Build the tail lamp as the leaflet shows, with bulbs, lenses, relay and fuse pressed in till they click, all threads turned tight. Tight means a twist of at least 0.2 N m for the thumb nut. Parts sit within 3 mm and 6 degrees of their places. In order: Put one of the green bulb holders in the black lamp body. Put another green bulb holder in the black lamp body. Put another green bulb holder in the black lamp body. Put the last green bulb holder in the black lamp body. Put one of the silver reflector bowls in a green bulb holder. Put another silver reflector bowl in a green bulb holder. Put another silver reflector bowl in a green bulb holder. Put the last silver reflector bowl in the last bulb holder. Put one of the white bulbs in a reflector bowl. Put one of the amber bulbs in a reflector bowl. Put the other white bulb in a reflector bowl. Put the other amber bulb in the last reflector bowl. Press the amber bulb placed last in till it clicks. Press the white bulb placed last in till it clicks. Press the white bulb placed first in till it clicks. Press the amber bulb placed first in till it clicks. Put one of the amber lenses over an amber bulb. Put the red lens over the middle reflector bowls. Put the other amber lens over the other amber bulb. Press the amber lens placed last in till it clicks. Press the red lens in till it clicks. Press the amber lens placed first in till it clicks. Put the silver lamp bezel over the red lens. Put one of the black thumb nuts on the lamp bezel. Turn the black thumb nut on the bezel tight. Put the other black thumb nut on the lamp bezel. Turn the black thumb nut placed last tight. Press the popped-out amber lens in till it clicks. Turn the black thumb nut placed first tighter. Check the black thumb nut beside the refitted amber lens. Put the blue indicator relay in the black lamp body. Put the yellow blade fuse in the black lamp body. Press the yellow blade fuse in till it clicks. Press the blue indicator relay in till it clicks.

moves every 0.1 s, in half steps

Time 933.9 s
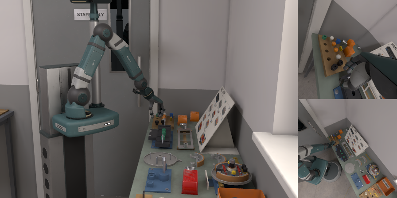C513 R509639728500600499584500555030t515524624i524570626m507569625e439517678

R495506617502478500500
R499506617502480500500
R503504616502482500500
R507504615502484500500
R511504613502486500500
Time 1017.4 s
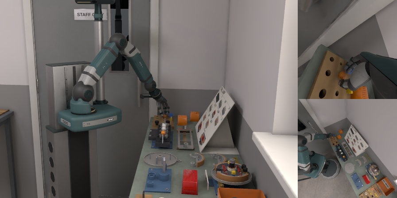C513 R523650770522597486553500585032t515524624i524570625m507570625e455531715

R500518500
hold
hold
hold
Rt500504500i500497500m500496500
hold
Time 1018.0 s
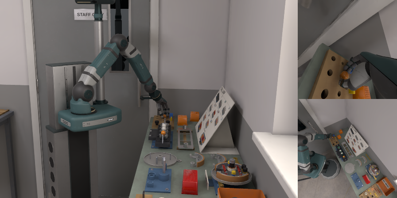C513 R523652770522597486553500585028t515525624i524569625m507568625e456532716

Rt500504500i500497500m500495500
Rt500504500i500497500m500495500
Rt500504500i500497500m500495500
Rt500501500i500496500m500498500
Rt500499500m500501500
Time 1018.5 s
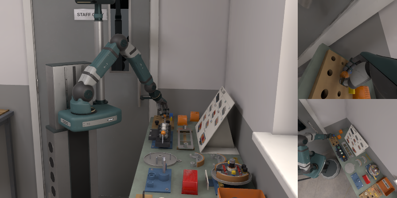C513 R523652770522597486553500585021t515528625i524564625m507564626e456532716

Ri500496501
hold
Ri500495500
Rt500503499i500498499m500499499
Rt500506499i499497499m500497499
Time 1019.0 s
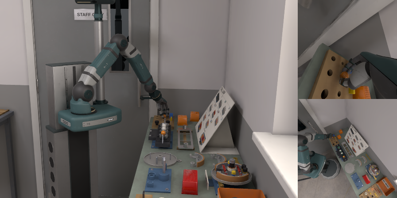C513 R523652770522597486553500585020t515528624i524561626m507564625e456532716

Ri499499499
R498488500i499498499
R498474498i500497499
R497464491t501505499
R495460481500502500500
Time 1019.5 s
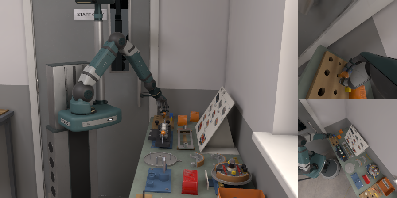C513 R523647769522597486554500584019t515529624i524561625m507564625e454529714

R488464453500506500500i499497499
R480472424500510500500
R478480403500514500500
R479482395500516500500t500506498m499497499
R482482391500518500500t500507498
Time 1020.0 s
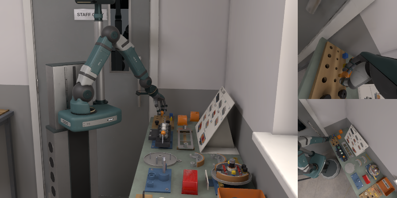C513 R518640748521597484563499578019t515529624i524561625m506563625e446520703

R486480390500520500500t501508498i499496499m500496499
R493480387500522502500
R501478387498524502500
R511478388498524502500
R518478392498526500500
